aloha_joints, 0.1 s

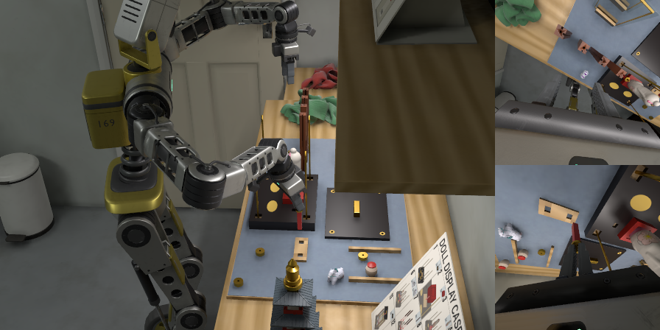R joints 84 68 -100 122 -113 62 39, 420 -246 142, 32 12 -94, -36 93 0, 5. L joints 100 46 -86 94 97 -101 -126, 470 222 304, 0 0 -100, 10 -100 0, 57. Torso joints 464. Base. Camera 197 -1653 1186, 6 84 -54, 99 -10 -6
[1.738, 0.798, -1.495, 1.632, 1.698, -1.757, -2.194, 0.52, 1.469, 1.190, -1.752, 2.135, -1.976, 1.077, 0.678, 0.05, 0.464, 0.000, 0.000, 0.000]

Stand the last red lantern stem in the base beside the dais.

[1.739, 0.798, -1.494, 1.630, 1.699, -1.759, -2.195, 0.52, 1.535, 1.112, -1.732, 2.188, -1.945, 1.167, 0.786, 0.00, 0.464, 0.000, 0.000, 0.000]
